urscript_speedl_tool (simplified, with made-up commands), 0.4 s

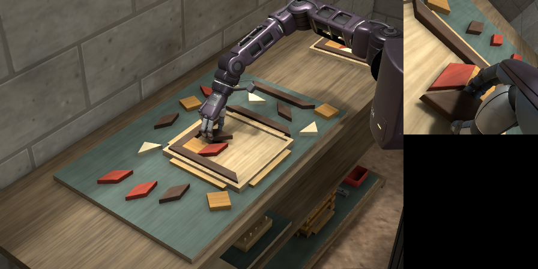R 26 1042 1417, 0 100 0, -62 0 -78, 35, tips 13 16 104, 20 64 105, 5 64 105, -9 36 47, -18 35 43. Base. Camera 1924, -1 60 80, 100 1 0

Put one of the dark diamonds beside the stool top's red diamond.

speedl(in_tool([-0.006, 0.000, 0.031, 0.00, 0.00, 0.02]), a=5)
rq_move(192)
set_thumb([0.000, 0.000, 0.000])
set_index([0.000, 0.000, 0.000])
set_middle([0.000, 0.000, 0.000])
set_ring([0.000, 0.000, 0.000])
set_little([0.000, 0.000, 0.000])
set_base([0.000, 0.000, 0.000])
